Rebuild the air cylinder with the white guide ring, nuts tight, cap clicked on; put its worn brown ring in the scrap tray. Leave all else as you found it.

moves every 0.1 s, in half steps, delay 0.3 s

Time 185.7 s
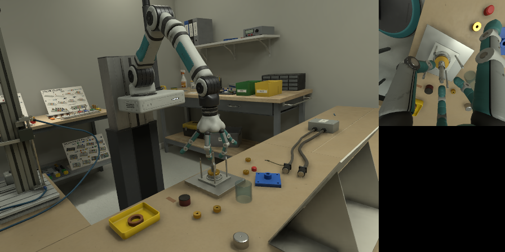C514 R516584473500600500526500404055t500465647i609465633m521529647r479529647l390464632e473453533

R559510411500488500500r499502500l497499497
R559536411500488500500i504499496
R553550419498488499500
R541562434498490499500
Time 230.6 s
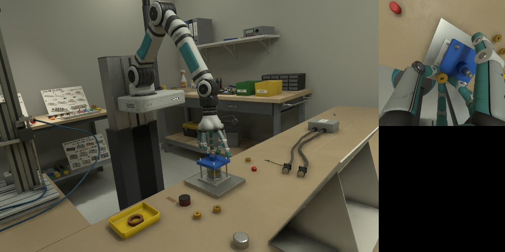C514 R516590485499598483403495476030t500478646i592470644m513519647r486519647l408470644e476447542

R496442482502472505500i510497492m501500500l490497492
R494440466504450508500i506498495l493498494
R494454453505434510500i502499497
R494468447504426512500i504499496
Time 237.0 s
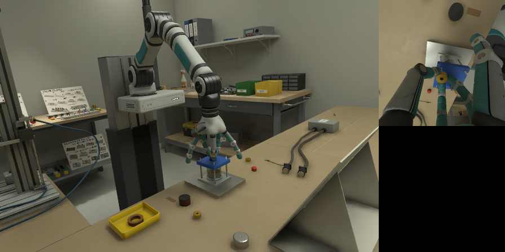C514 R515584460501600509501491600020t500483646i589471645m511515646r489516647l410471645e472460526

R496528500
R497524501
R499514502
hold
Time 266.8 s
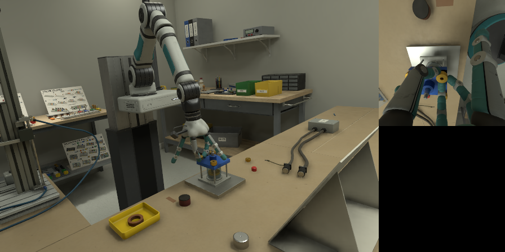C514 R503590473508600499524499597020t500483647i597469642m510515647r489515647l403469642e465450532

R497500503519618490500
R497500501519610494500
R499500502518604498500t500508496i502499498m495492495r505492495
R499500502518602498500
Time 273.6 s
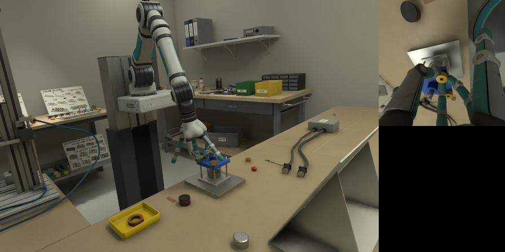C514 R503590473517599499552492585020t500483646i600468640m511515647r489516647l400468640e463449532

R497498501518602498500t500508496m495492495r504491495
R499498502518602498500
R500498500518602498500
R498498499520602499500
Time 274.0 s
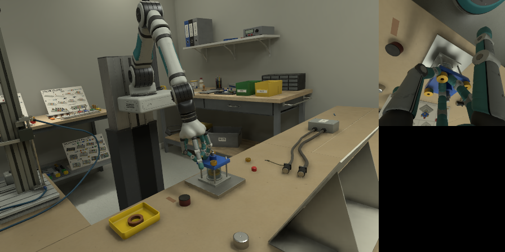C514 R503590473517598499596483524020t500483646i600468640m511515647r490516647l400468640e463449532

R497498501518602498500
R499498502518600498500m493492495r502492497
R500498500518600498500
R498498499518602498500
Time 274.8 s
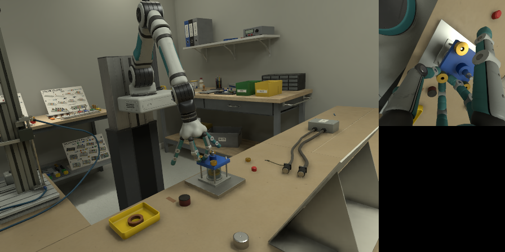C514 R503590473517599499525495403020t500482647i600468640m511514647r490515646l400468640e463449531

R497498501518602498500
R499498502518602498500m495494496r502495498
R499498502518600498500
R499498502518600498500m495496496r500492497
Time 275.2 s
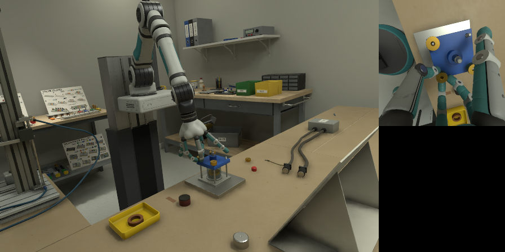C514 R503590473517599499450508414019t500481647i600468640m511513647r490514646l400468640e463449531

R499498502518602498500m496496497r496489497
R499498504518602498500r493487497
R500496506518602496500t501510495m499496498r495489497
R499496508518602496500t500504498m499499499r496495499
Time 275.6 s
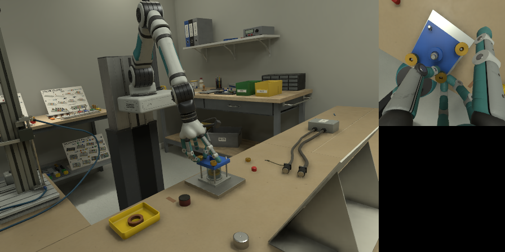C514 R503590473517599499405516473020t500481647i600468640m510513645r495518646l400468640e463449531

R501496509518604498500t500499501m499502501r496500501
R502496505511564498500t500498501m499503501
R502498505498484499500t500498500m498503500r499502500
R500500504487422501500m498503499r499501500
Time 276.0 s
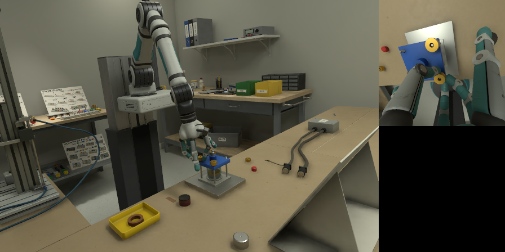C514 R502590473517598499414516548018t500482647i600468640m510511645r497517645l400468640e463449531

R501500503482400502500t500498499m498503499r498502500
R499498502483398500500t500497499m500504499r498503500
R498498499483398500500t500497500m500504500
R498498499480398501500
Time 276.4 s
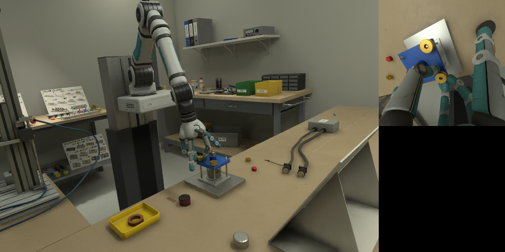C514 R503590473517599499414516549023t500479648i600468640m512514645r496520646l400468640e463449532

R499498502480398501500i505498496m501501501r497499501l495498496
R499498502482398502500i509497493r495498501l493498495
R497498501482398502500t500501499i509497493m502500501r494497500l490497492
R497498501483398500500i506498494r496498500
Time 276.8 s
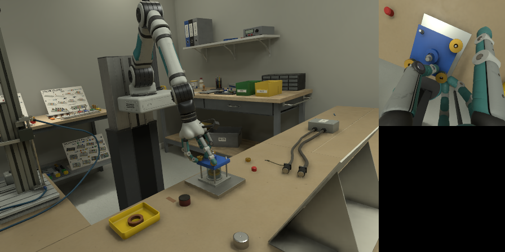C514 R503590473517598499405516473029t500476647i600468640m511518645r494523646l400468640e463449531

R497498501483400500500i505498496r497499500l494498495
R498498499482400502500l496499496
R500498500482398502500r499499500
R499498502482398502500i504499496l497499497
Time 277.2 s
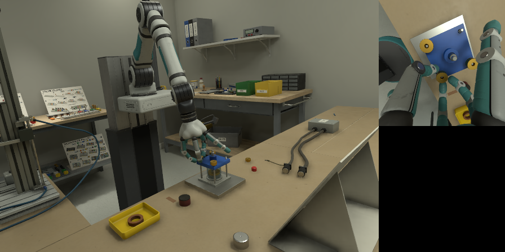C514 R503590473517598499452508413029t500477647i608465633m513518646r488519646l391465633e463449532

R499500502483400500500
R497498501483400500500i504499497
R497498501480398501500i503499498
R499498502480398501500
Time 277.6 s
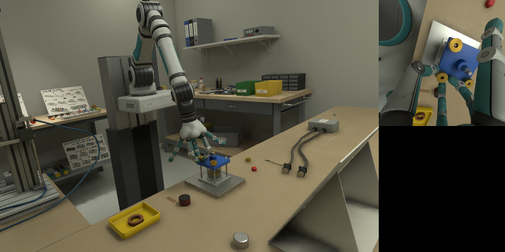C514 R503590473517599499526495403029t500477646i610464632m513518646r487519646l390465632e463449531

R499498502482398502500
R500498500482398502500
R498498499482400502500i501500499
R497498501482400502500
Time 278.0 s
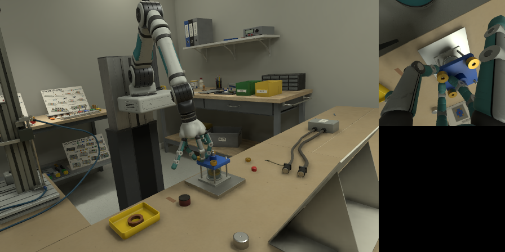C514 R503590473518598499585484450029t500477646i613463629m513518646r487518646l389464631e463449532

R497498501483398500500
R499498502483398500500i502499498
R499500502480400501500t500502500i502499498m500499500r501499500l499499499
R499500502480400501500t500504500m498497500r502497500
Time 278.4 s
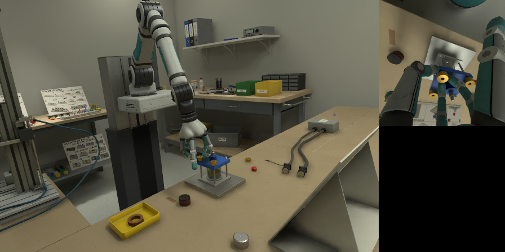C514 R503590473517599499596484524029t500477646i611464631m513518646r487518646l388464630e463449531

R499498502482402502500t500504500
R497498501489432500500t500504500m498497500r502497500l499500499
R497498501496472500500t500504500m497497500r500501500
Rt500501500m500499500r501500500
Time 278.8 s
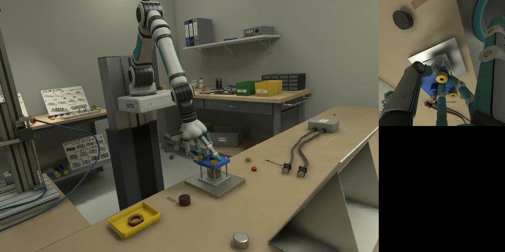C514 R503590473517598499551492585027t500479646i613463629m513517646r487517646l388463630e463449531

Rt500503498i499500501m499497498r503497498l500500499
R499498502501504498500t500505497i495501504m498496497r505494497l503501502
R499498502505536498500t500505497i492503507r504495497l505502505
R499498502513576499500t500506497i494502505m497496498l505502504
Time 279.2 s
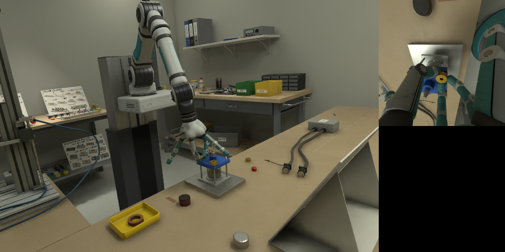C514 R503590473517599499523497597023t500482647i613463629m511516647r488516647l389464631e463449531

R499498502517596500500i494502505m496496498r503495498l504501503
R497498501518600498500t500507496i494502505r503494497l504501503
R497498501518602498500t500508496i494502504m495495497r503492497l506502504
R499498502520602499500i495502504r503492496l504501503
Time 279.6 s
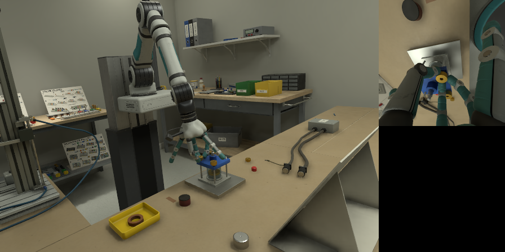C514 R503590473518598499549492587021t500482646i607465635m512515646r490516646l395466636e463449532

R499498502520600499500m494494496l503501502
R500498500518600498500i496501502l502501501
R500498500518602498500i499500500l501500500
R499498502518602498500t500507497l501500501
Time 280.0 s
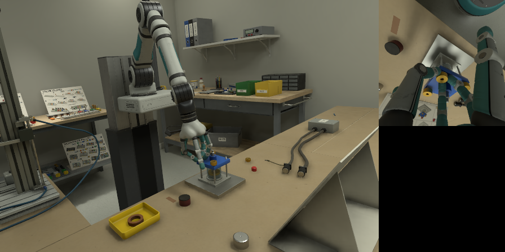C514 R503590473517598499595484527020t500483646i600467640m511515646r489516647l401468640e463449531

R498498499518602498500i497501501l503501502
R498498499518602498500i495502503l503501502
R497498501518602498500i494502503r502493497l499500499
R499498502518602498500i495502503m495494496l499500499
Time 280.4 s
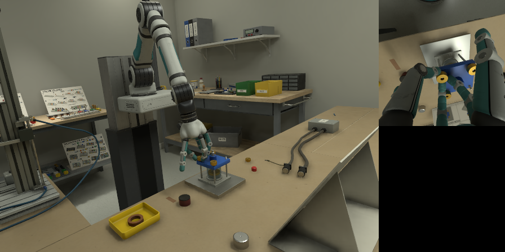C514 R503590473517598499586484452020t500483646i598468641m511515646r490515646l402468641e463449531

R499498502518602498500l500501500
R497498501518600498500t500508496i497501501l503501501
R497498501518600498500
R497498501518602498500r501494498l503501501
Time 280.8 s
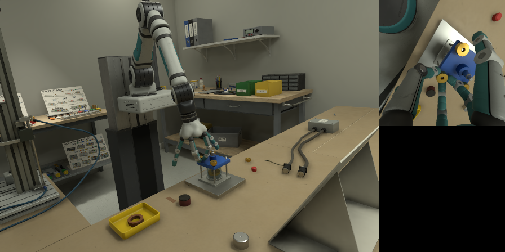C514 R503590473517599499528494404020t500482646i592470644m511515646r490515646l404469642e463449532

R499498502518602498500t500509495m496495497l504501502
R499498502518602498500
R499498502518602498500
R499498502518602496500r499492497l502501501
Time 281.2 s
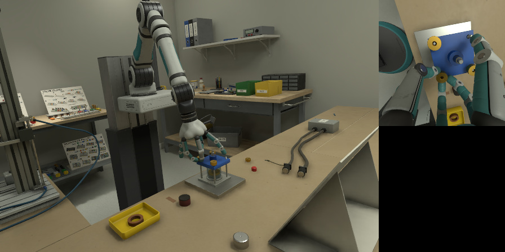C514 R503590473517599499454507412020t500481647i589471645m511514646r490514645l407470643e463449532

R499498502518602496500
R499498502518600498500
R499498502518600498500
R499498502518602498500t500505498m499498499r501497499
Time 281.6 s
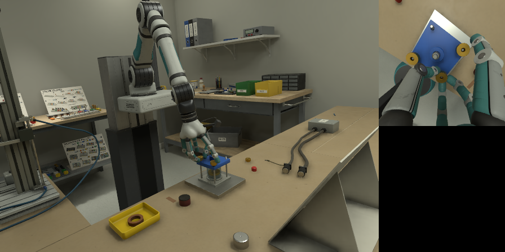C514 R503590473517599499406516470020t500481647i589471645m511514646r489515646l410471645e463449532

R499498502518602498500t500500501m501500500r501500500
R499498502513576499500t500499500r500501500
R500498500500500500500m499501500
R500498500487430500500t500499499m500501500r499500500
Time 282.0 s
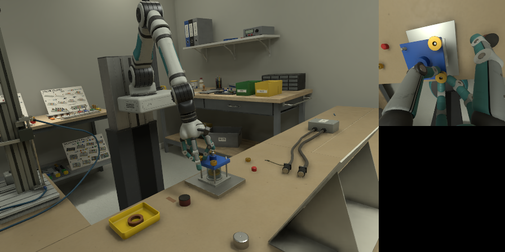C514 R503590473517599499412516545020t500481647i589471645m511514645r488514646l411471645e463449531

R499498502483402500500m500501500r499501500
R497498501482398502500t500498500m502501500r498502500
R498498499482398502500t500498500m501501499
R500498500483398500500t500498500i502499499l498499499
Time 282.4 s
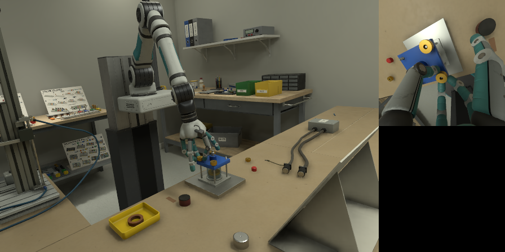C514 R503590473517599499416515551023t500480647i589471645m511516646r488515646l411471645e463449531

R499498502483400500500i512496494m501501501r500501500l488496493
R497498501481400499500i516495491m501501501r500501500l487495492
R497498501481398499500i515495490m501501501l487496492
R497500501482398502500i511496492r500501500l488496492
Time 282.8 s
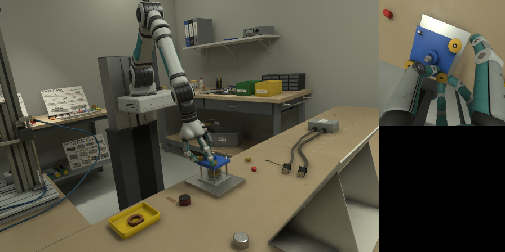C514 R503590473517599499404516476027t500478647i589471645m512517645r486517646l411471645e463449531

R499500502482398502500i509497493l490497492
R499498502482400502500i506498495l493497494
R497498501482400502500
R497498501483398500500l498499498
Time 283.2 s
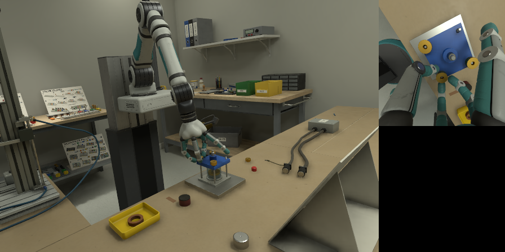C514 R503590473517598499448508415029t500477647i606465635m513518646r486518646l395466636e463449531

R500498500483398500500i501500499l499500499
R500498500480398501500
R499498502480398501500
R497498501482400502500i502499498
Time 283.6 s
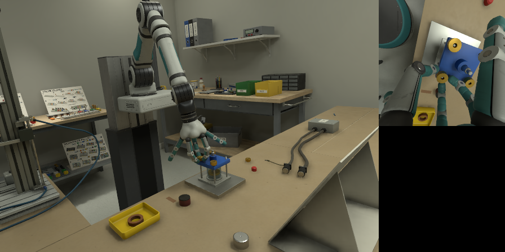C514 R503590473517598499522496403029t500477647i612463630m513518646r486518647l388463630e463449531

R497498501482400502500m501501501
R499500502482398502500
R499498502482398502500i501500499
R499498502483398500500
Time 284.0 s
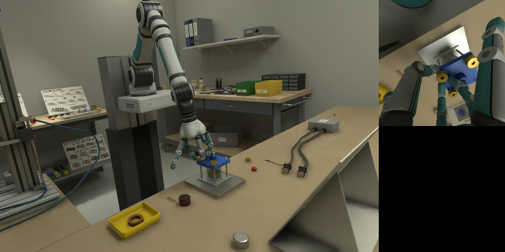C514 R503590473517598499583485446029t500477647i611464631m512518646r486518647l387463629e463449531

R497498501483400500500
R497498501480400501500
R497498501480398501500t500502500m499498500r501499500
R499498502482398502500t500505500m497495500r503498501
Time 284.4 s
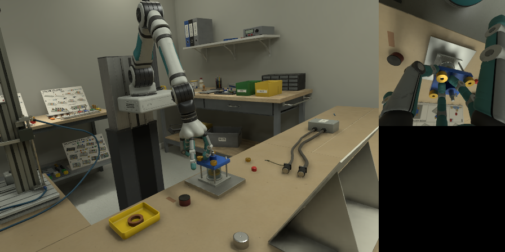C514 R503590473517598499596483521030t500477647i613463629m513519647r486518647l387463629e463449531

R500500500482400502500t500506500
R499498502487426501500t500506500m496495500r503496500
R499498502494466500500t500500499m499499499
Rt500504497i499500501m498496497r503497497l501500501
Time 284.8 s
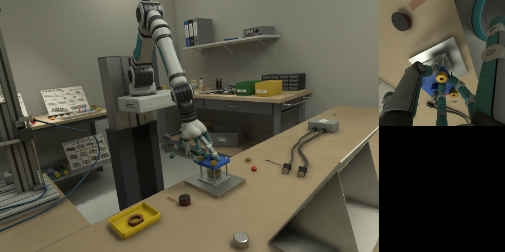C514 R503590473517599499554491584026t500479647i613463629m513517647r487517647l387463629e463449531

Rt500508496i496501504m497493496r504495497l505502504
Rt500510495i494502505m496492496r505494496l506502505
R497498501504528500500t500511494i493502506m495491495r505493495l506502505
R497498501511568498500t500511494i494502505l506502505
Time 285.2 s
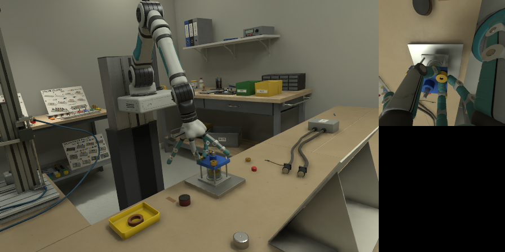C514 R503590473517598499523497597022t500481647i613463629m511515647r489515647l387463629e463449531

R497496501518594498500i494502505r505492495l506502505
R497496501518600498500i494502505m492492495l506502504
R499498502518602498500i494502504m488494494l506502504
R500498500518602498500t500509495i497501502m485497494r507491494l506502504
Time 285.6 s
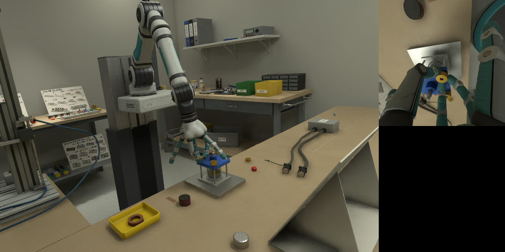C514 R503590473517598499546493589020t500482646i606465635m512514647r490515646l394466635e463449531

R502496501518602498500i498501501m482501495r508490494l507502504
R503496499518602498500t500507497i497501502m480504496r510489493l507502504
R503496499518602498500
R501498498518602498500t500508496i496501502m486498495r511491494l505502502
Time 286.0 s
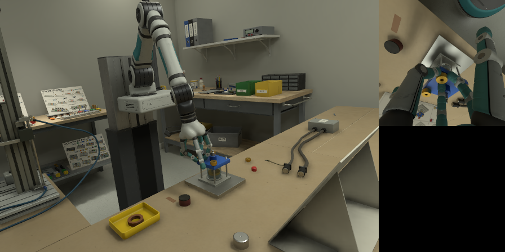C514 R503591474517598499590484540021t500484645i600468640m518508646r488516647l401468640e463449531

R499498497518602498500
R499498497518602498500
R499498497518602498500i497501501r511493494
R499498497518602498500
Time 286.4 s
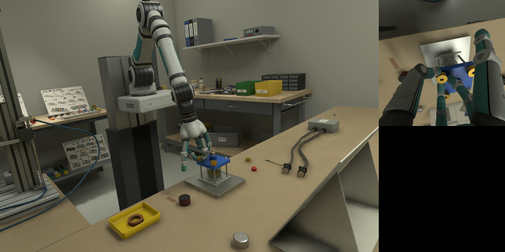C514 R503590474517599499588484455020t500484646i596469642m511514647r487515647l409470644e463449531

R496498499518600498500i496501502m487496494
R496498499518600498500
R497498501518602498500
R497498501518602498500i498501501m492493495r506493496
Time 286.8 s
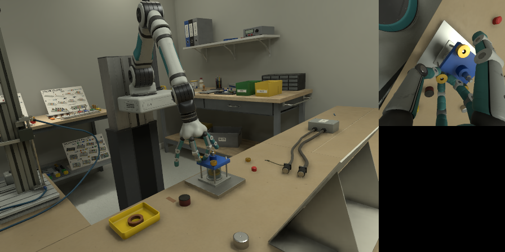C514 R503590474517598499532494405020t500483646i592470644m511514647r488515646l411471645e463449531

R497498501518602498500
R499498502520602499500
R499498502520602499500t500512494m493494496r505494497
R499500502518602498500
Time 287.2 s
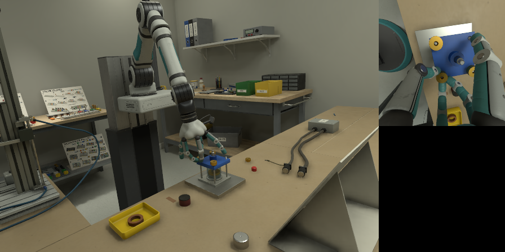C514 R503590473517598499466505406019t500482647i590470645m508516646r491515646l411471645e463449531

R499500502518600498500m494494495r500490496
R499498502518602498500m495494496r497488496
R499498504518602498500r493486496
R499498508520602497500t500507496m497497498r499493498
